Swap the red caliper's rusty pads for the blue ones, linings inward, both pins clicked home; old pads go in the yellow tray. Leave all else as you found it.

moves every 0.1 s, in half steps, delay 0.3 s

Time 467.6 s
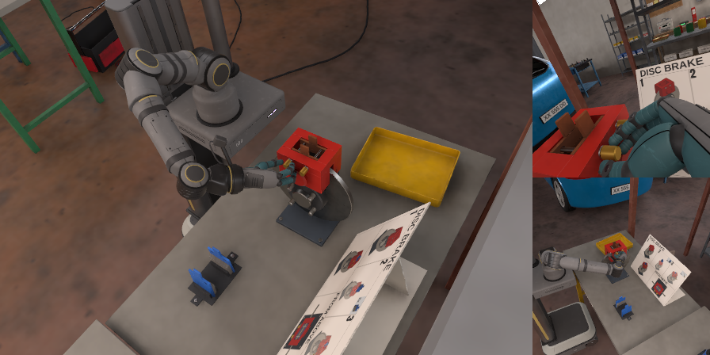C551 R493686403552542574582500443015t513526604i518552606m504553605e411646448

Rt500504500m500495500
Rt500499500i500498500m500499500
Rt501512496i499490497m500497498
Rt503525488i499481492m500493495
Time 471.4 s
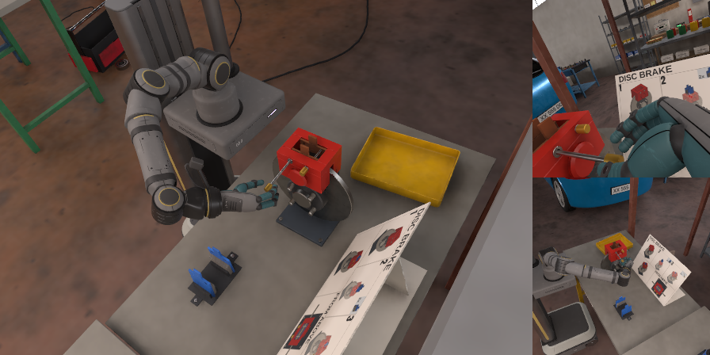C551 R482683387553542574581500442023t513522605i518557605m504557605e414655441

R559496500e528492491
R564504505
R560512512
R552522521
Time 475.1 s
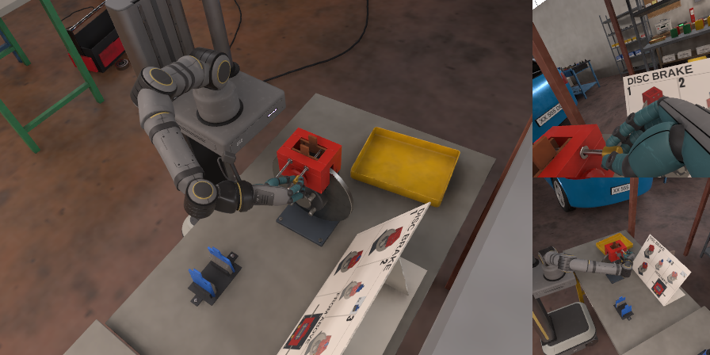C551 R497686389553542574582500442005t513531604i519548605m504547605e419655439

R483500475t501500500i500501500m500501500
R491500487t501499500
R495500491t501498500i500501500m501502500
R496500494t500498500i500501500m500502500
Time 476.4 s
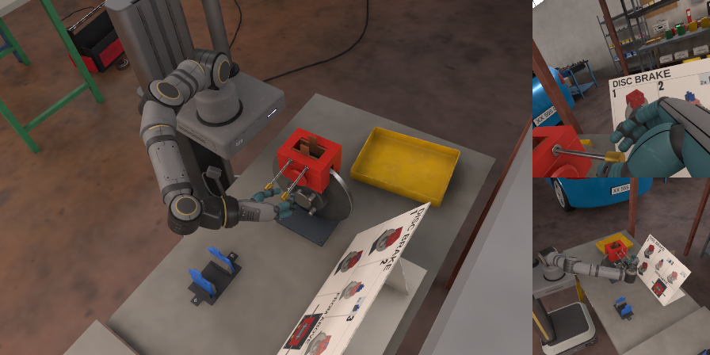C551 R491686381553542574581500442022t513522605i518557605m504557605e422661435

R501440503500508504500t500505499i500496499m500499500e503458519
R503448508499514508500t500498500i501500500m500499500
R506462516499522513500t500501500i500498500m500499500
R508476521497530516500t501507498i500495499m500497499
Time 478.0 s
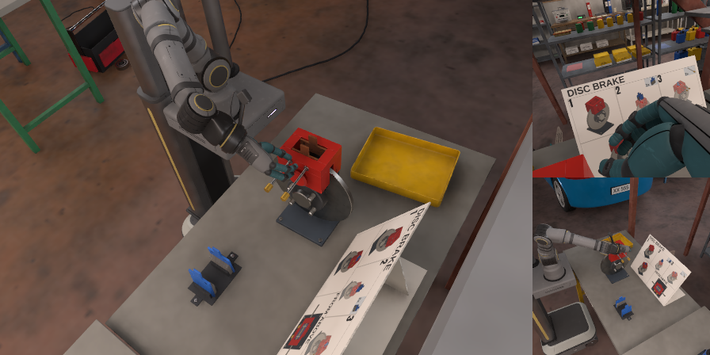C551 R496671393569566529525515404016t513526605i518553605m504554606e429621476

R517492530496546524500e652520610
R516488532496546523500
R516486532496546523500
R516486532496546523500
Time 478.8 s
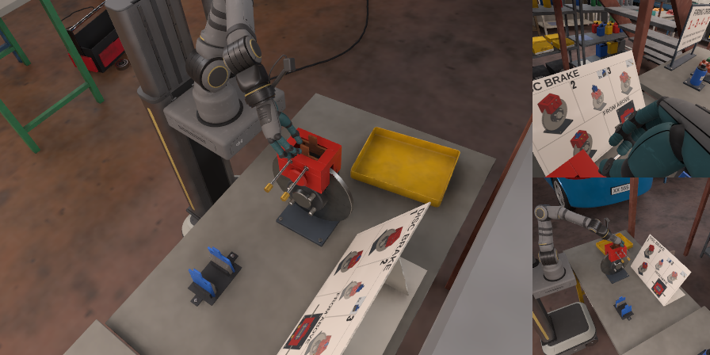C551 R501668403554584491469510405016t513526605i518553605m504554606e472627509

R515492524497540521500
R512504521499532517500
R509518515499526513500
R505538509500516509500
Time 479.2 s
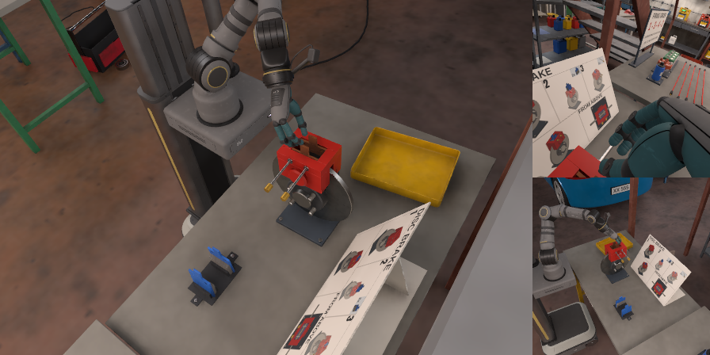C551 R503667407541589479449503414016t513526605i518553605m504554606e485640517

R503552503
R500556500
R501550498t500503500m500497500
R498538499t500506500i500496501m500494500
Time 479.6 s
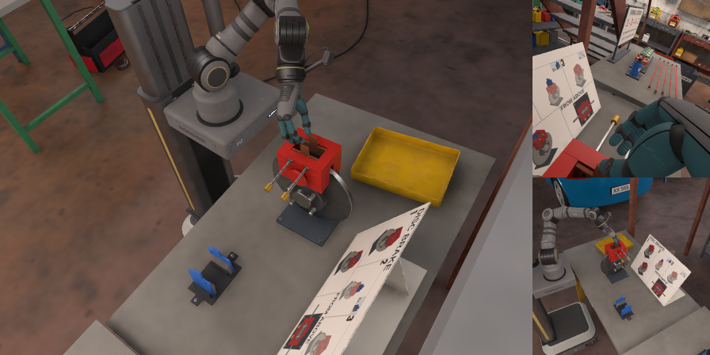C551 R504671409533591474440500420016t513526605i518553605m504554606e490647519

R499526497
Rt500505500i500495500m500494499
Rt500505499i500493499m500494499
Rt500505500i500493500m500499500
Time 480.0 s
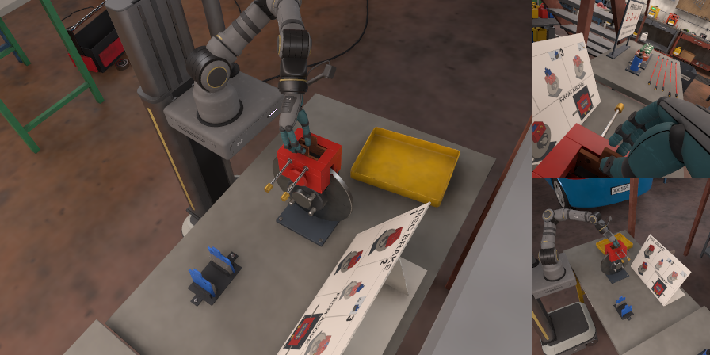C551 R504678409533591474439500420008t513530605i518551606m504549606e490649520

Rt499500500
Rt500503499i499498499m500497499
Rt501510496i499494496m500494497
R500500500t502518492i499490494m500492496
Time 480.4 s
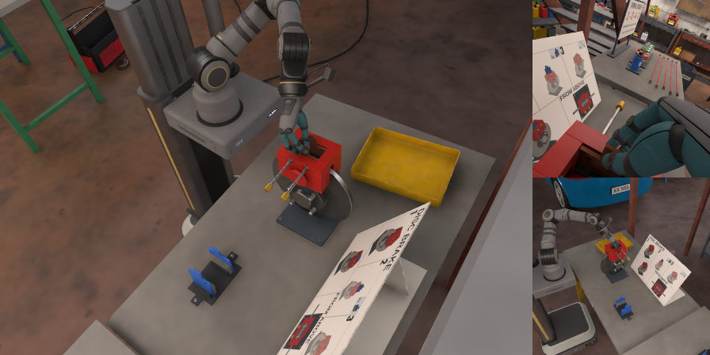C551 R504679409533591474439500420003t513532605i518547607m503548606e490649520

R500488500t502520491i499489493
R500472500i499488495m501492497
R499444497t502518492i499488495
R499420497m501491496
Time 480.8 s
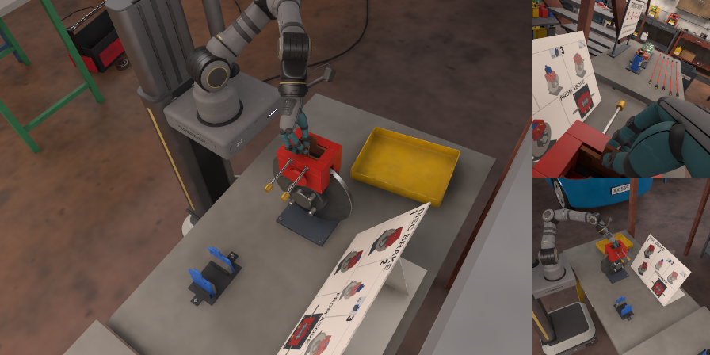C551 R504679409533591475439500420000t513533604i518546605m503546606e490649520

R499398497
R500390500
R502396501
R505412502501500498500
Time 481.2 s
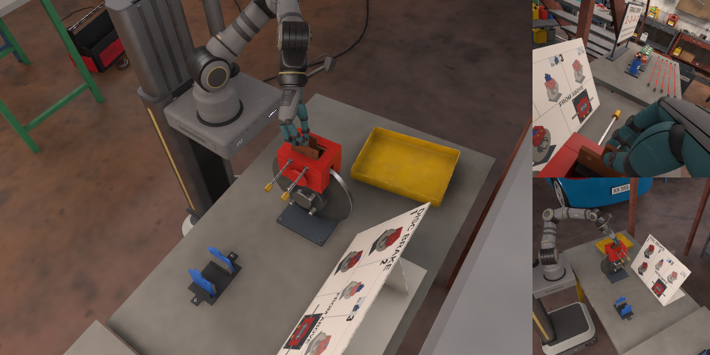C551 R504668409533591475439500420000t513533604i519545605m503546606e489646518

R518440508504500495500
R532464512510500493500
R552486521513498491500
R572504530517496488500
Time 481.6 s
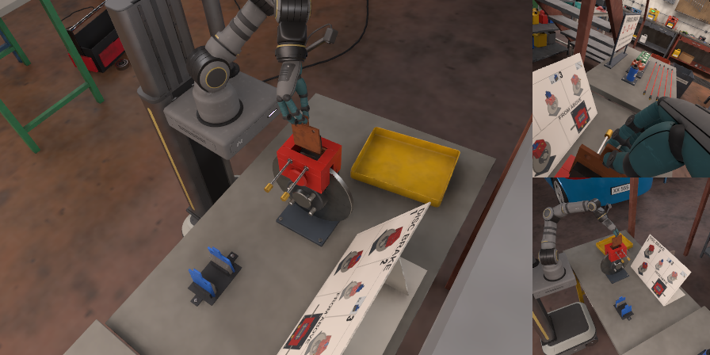C551 R505654409533591475439500420000t513533604i519545605m503546606e488642514

R592516539522496486500e505502489
R608524549525494483500e507502485
R618530551529494480500e508504482
R622534555530494478500
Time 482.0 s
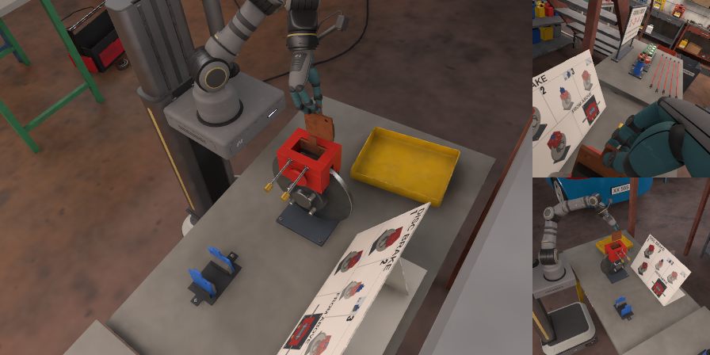C551 R516653414539591483441510420000t513533604i519545605m503546606e488641512

R620542554530494478500
R617552553529494480500
R611566550528494482500
R604580547526494481500
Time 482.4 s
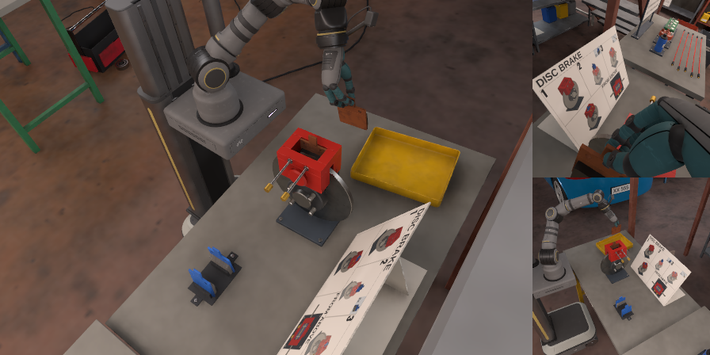C551 R535659424548588498445528421000t513533604i519545605m503546606e489642510

R595594543525494483500
R588604539523496484500e524534500
R580612536520496485500
R576618532519496487500
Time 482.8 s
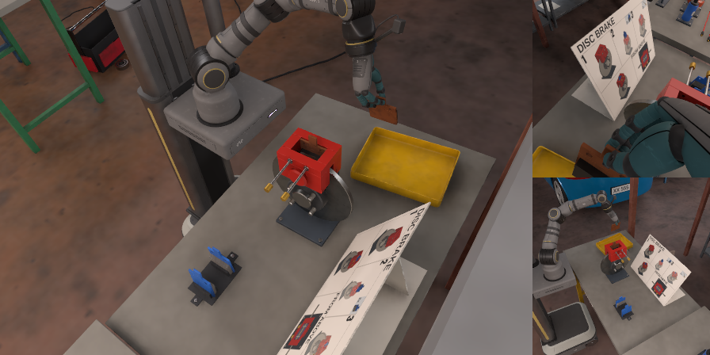C551 R552670432556582512451544425000t513533604i519545605m503546606e492645508

R570620529517496486500
R568622529517496488500
R569622531517498488500e526548492
R569622531517498488500e525552487
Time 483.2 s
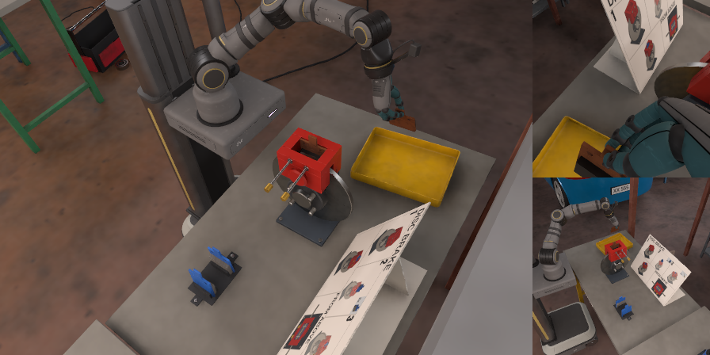C551 R565689438561576522456555429000t513533604i519545605m503546606e496651507

R566618528517498488500t503519492e525554483
R563614526517498488500e523552478
R552594521514498489500e519546478
R540574518510498492500
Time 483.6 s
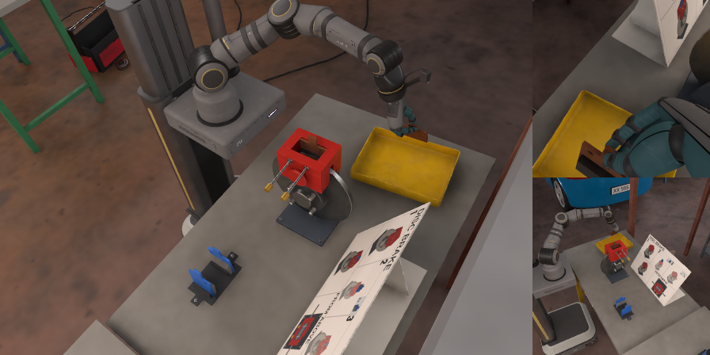C551 R577708444565570529460564434000t513533604i519545605m503546606e500658506

R524544511
R511522505
R503506499502500496500
hold
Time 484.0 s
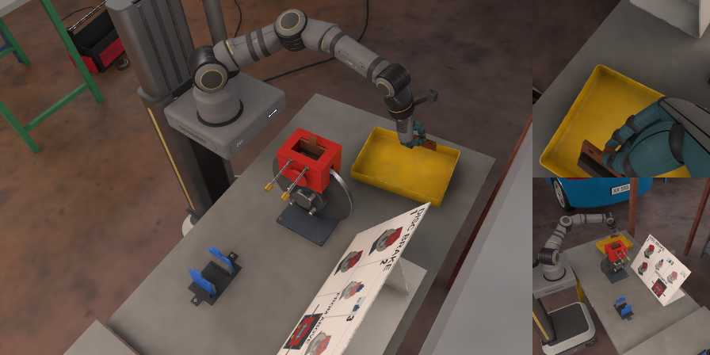C551 R584722448567565535464570438000t513532604i519545605m503546606e502665503

hold
R498498499
hold
R498510499
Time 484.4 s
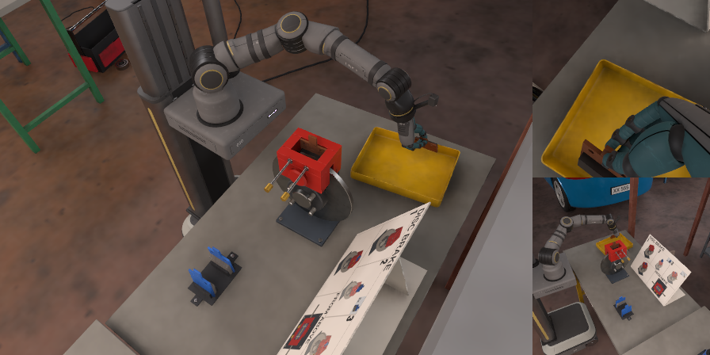C551 R585722448568564535465570438000t513532604i519545605m503546606e503665502

R498526499
R498544499500498500500
R499554497
R496554494
R492550488
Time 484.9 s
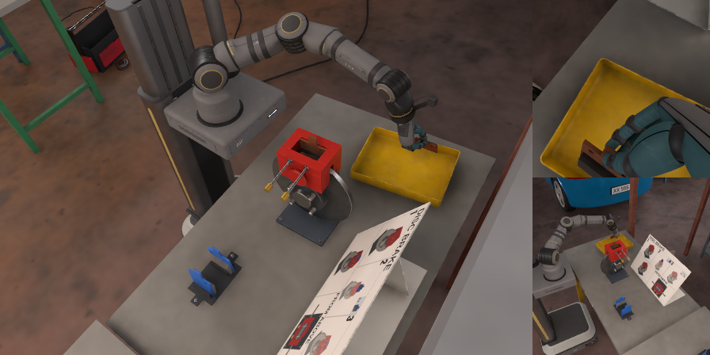C551 R585725448568564535465570438000t513532604i519545605m503546606e503667502

R487546481
R483544475
R484544473
R486546474t502517493i498490495m500495497e507528485
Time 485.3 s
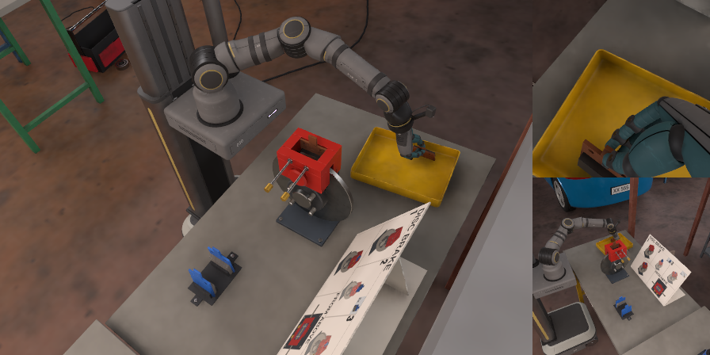C551 R585733447568565535465570438000t513532604i519545605m503545605e504670501

R487542476t500507498i499495498m500498499e504522486
R489534482t499499501i500499500m501500500e505522489
R491524485t499497501i501499500m500501500
R492518488500500500500t499496500i500499499m500501499
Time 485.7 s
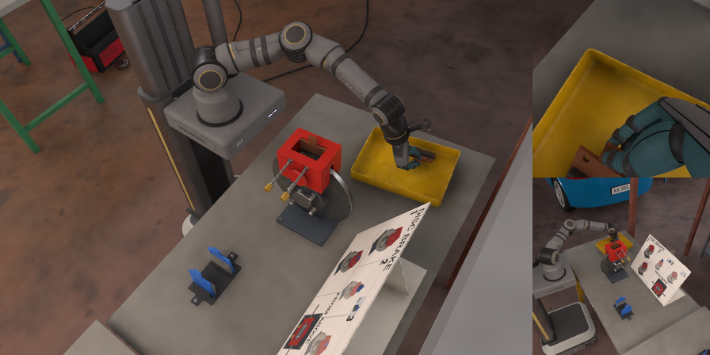C551 R582740443568564535465570438000t514534604i518547606m503545605e505673499

R493510490i500500499m500502500
Rt500495500i500503499m500505500
Rt499493500i500505499m500507500
Rt499495500i499505499
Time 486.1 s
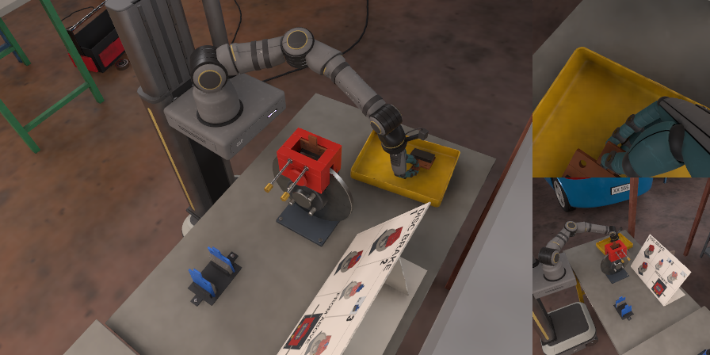C551 R581745441568564536466571438005t514530605i519549606m503547605e505675497

Rt499498500i499504499
Ri499502500
Ri499501500
Ri499499500
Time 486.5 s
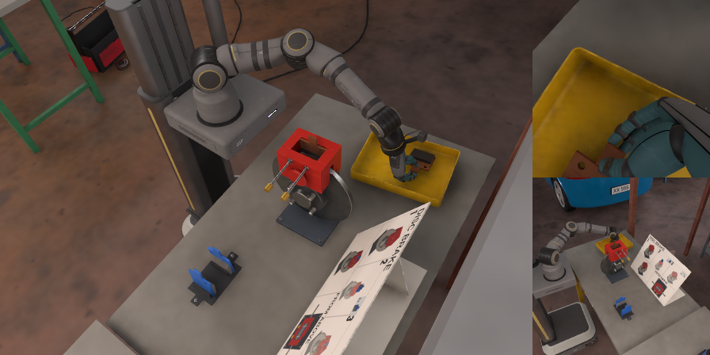C551 R581745441568564536466571438017t513524605i518555605m503553605e505675497

hold
R499498497i500498500
Ri500498500
Ri500497500
hold
Ri500497500
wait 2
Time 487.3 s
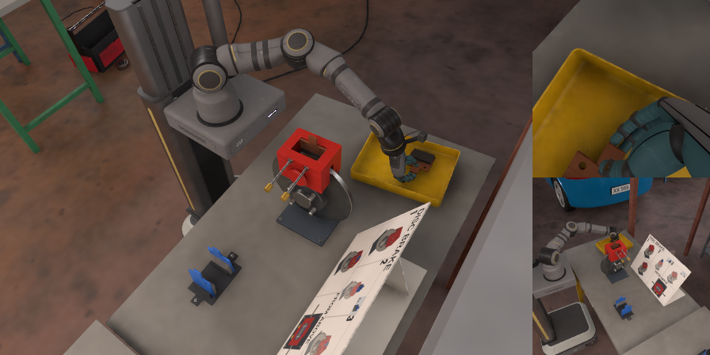C551 R581745440568564536465570438017t513525605i517554605m503554605e505675497

Ri500497500
R497496497
R491494485i501498499
R487488476
R485478476
R487464481i500501500
R491440487i500502501
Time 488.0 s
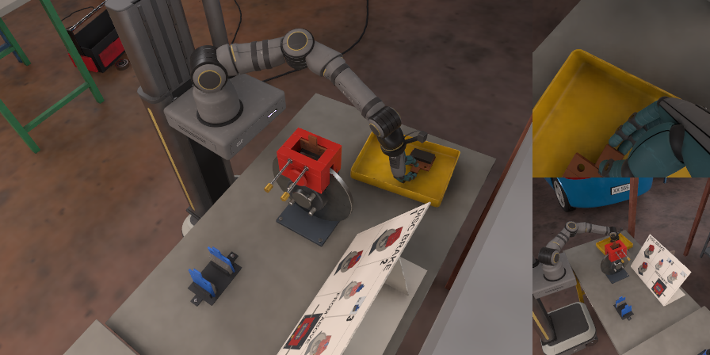C551 R580744439568564536466570438016t513525605i518552605m503554605e505675496

R491416491
R487394494497500503500e491454516
R480380495493502506500e487450523
R470370499488502508500e484448535
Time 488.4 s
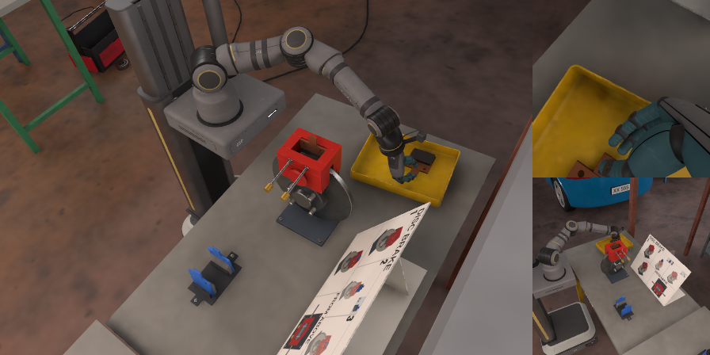C551 R578738436568564536466570438016t513525605i518553605m503554605e504670496

R462364501484504510500
R455360502482504511500
R453360503481504513500
R451360502481504513500e476454533
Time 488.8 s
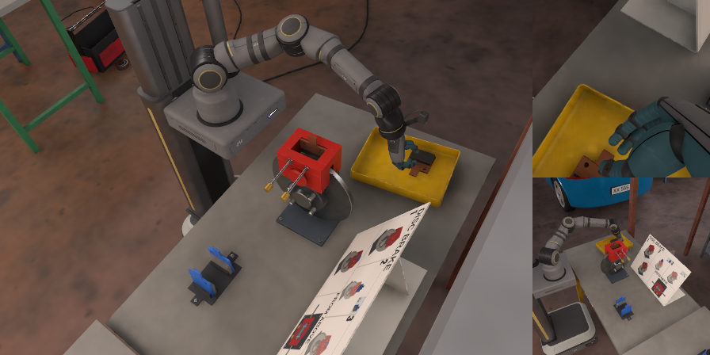C551 R575720436566568532463567435017t513525605i518554606m503554605e502662501

R453362503480504515500e480462526
R453362503480504515500e479464521
R451366502480504515500e479466517
R443374496480504515500e477468516
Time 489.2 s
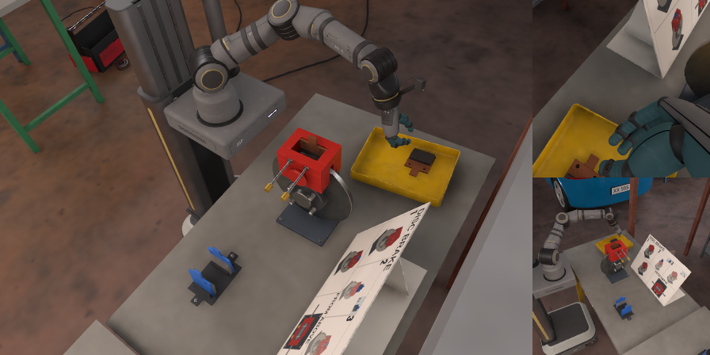C551 R568698436562575523458557429017t513525605i518554606m503554605e498654506

R432388491478506514500t500501500i500499500m500499500e478472519
R418406483477506516500
R404424474475506517500
R393446465475506517500
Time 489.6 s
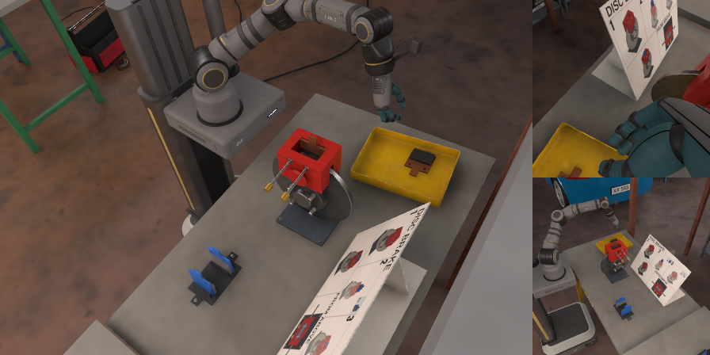C551 R560678436556582513452545425017t513525605i518554606m503554605e494649509

R385468457475506517500
R379484452475506517500e489506539
R374496448474506519500
R371502446474506519500
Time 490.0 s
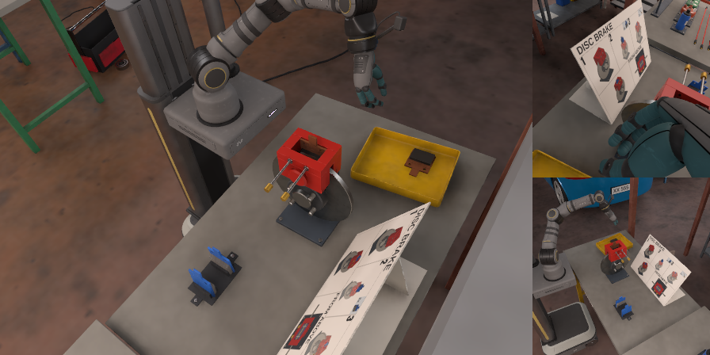C551 R545666431550587499446530421015t513526605i518553606m503553605e491646514

R376504449474504519500
R391504455477504516500
R411510464483504514500
R435520473487504509500
